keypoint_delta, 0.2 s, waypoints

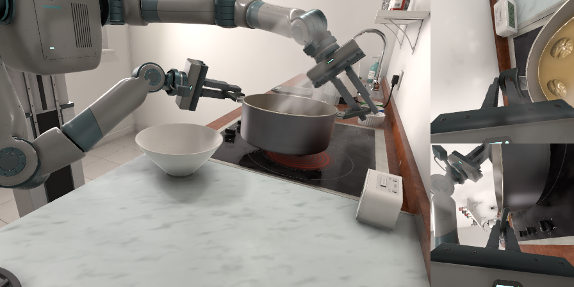R 65 174 822, 88 19 45, -26 96 11, 12. L 377 174 656, 55 71 -44, -65 69 32, 19. Camera 311, 2 38 92, 100 -4 0

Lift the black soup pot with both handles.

R467464479492509513498487510 L469458498517486498494512512
